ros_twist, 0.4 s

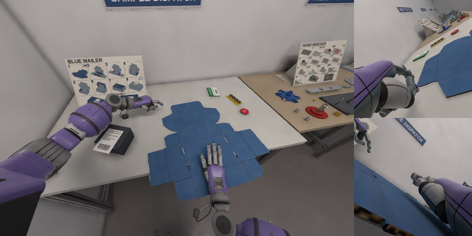R 372 -81 831, 70 9 -70, 70 9 71, 29, tips 55 104 74, 27 143 97, 4 153 102, -18 145 97. L 597 260 902, 31 -28 -91, -69 59 -41, 0, tips 33 -78 94, 29 -110 121, 5 -40 64, -10 -37 58. Base. Head 12 47. Camera 133 17 1380, 67 14 -73, 21 -98 0

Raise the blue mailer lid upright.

right_twist: {linear: {x: -0.003, y: 0.003, z: -0.052}, angular: {x: 0.01, y: -0.02, z: 0.01}}
right_gripper: {position: 0.029}
right_thumb: {thumb_x: 0.000, thumb_y: 0.000, thumb_z: 0.000}
right_index: {index_x: 0.000, index_y: 0.000, index_z: 0.000}
right_middle: {middle_x: 0.000, middle_y: 0.000, middle_z: 0.000}
right_ring: {ring_x: 0.000, ring_y: 0.000, ring_z: 0.000}
left_twist: {linear: {x: 0.030, y: -0.033, z: -0.028}, angular: {x: -0.04, y: -0.05, z: -0.01}}
left_gripper: {position: 0.000}
left_thumb: {thumb_x: 0.000, thumb_y: 0.000, thumb_z: 0.000}
left_index: {index_x: 0.000, index_y: 0.000, index_z: 0.000}
left_middle: {middle_x: 0.000, middle_y: 0.000, middle_z: 0.000}
left_ring: {ring_x: 0.000, ring_y: 0.000, ring_z: 0.000}
cmd_vel: {linear: {x: 0.000, y: 0.000}, angular: {z: 0.000}}
head: {pan: 0.00, tilt: 0.00}
